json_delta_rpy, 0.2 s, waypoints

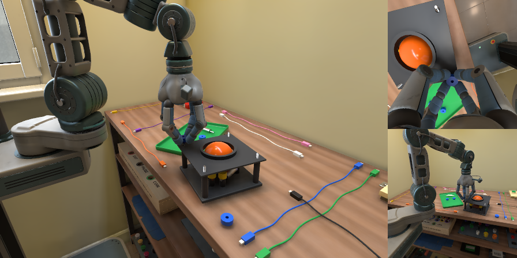R 363 -320 104, 0 0 -100, -37 93 0, 19, tips 0 -18 156, 18 0 157, 0 19 157, -20 0 157. Base. Camera 95 -787 345, 50 78 -38, 83 -55 -3

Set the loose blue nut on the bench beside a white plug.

{"arm": {"position": {"x": 8.8, "y": 9.0, "z": 8.7}, "rotation": {"roll": 0.0, "pitch": -0.1, "yaw": -0.1}, "grip": 0.02, "thumb": {"thumb_x": 0.0, "thumb_y": 9.6, "thumb_z": -4.6}, "index": {"index_x": -17.6, "index_y": 0.0, "index_z": -9.7}, "middle": {"middle_x": 0.0, "middle_y": -18.9, "middle_z": -10.2}, "ring": {"ring_x": 17.8, "ring_y": 0.0, "ring_z": -9.0}}}
